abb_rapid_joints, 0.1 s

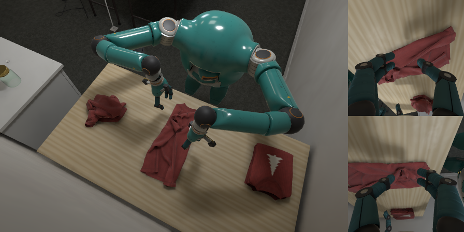R joints 110 69 -51 127 107 -91 -94, 398 -100 133, 0 22 -98, -100 0 0, 47, tips 0 -33 146, 12 31 147, -12 31 147. L joints 125 59 -72 99 -78 92 47, 527 95 138, 5 -7 -100, 93 -35 7, 47, tips 0 33 146, 12 -31 147, -12 -32 147. Torso joints 334. Base. Camera 818 139 950, -41 -18 -90, -43 90 1
T_ROB_R: MoveAbsJ [109.8,68.9,-51.4,126.7,106.9,-90.7,-94.4], vmax, fine, tool0;
T_ROB_R: g_MoveTo 47.1;
T_ROB_R: Set_thumb [0.0,-32.8,145.6];
T_ROB_R: Set_index [11.5,31.4,146.7];
T_ROB_R: Set_middle [-11.5,31.4,146.7];
T_ROB_L: MoveAbsJ [125.0,59.5,-72.0,98.6,-77.7,92.0,47.4], vmax, fine, tool0;
T_ROB_L: g_MoveTo 47.1;
T_ROB_L: Set_thumb [0.0,32.7,145.8];
T_ROB_L: Set_index [11.5,-31.4,146.8];
T_ROB_L: Set_middle [-11.5,-31.5,146.7];
Set_torso [333.5];
Set_base [0.0,0.0,0.0];

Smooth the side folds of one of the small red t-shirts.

T_ROB_R: MoveAbsJ [111.5,67.4,-52.4,125.6,107.3,-93.0,-93.4], vmax, fine, tool0;
T_ROB_R: g_MoveTo 48.2;
T_ROB_R: Set_thumb [0.0,-32.7,145.6];
T_ROB_R: Set_index [11.5,31.7,146.8];
T_ROB_R: Set_middle [-11.5,31.7,146.7];
T_ROB_L: MoveAbsJ [124.5,62.3,-71.1,103.6,-74.9,91.3,57.8], vmax, fine, tool0;
T_ROB_L: g_MoveTo 48.9;
T_ROB_L: Set_thumb [0.0,33.7,145.8];
T_ROB_L: Set_index [11.5,-32.2,146.8];
T_ROB_L: Set_middle [-11.5,-32.2,146.7];
Set_base [0.2,0.0,0.0];
